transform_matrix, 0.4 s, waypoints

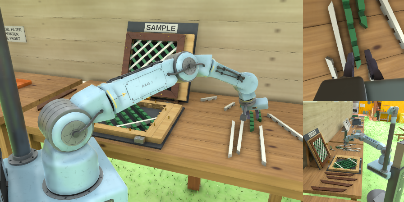R 849 45 52, 43 7 -90, 63 -74 24, 25. Base. Camera -24 -606 524, 45 81 -37, 87 -49 0
matrix: 0.643 0.632 0.433 0.849 0.674 -0.735 0.073 0.045 0.364 0.245 -0.899 0.052; gripper: 0.025
base: 0.000 0.000 0.000

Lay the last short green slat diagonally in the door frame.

matrix: 0.637 0.637 0.433 0.850 0.678 -0.731 0.077 0.045 0.366 0.245 -0.898 0.020
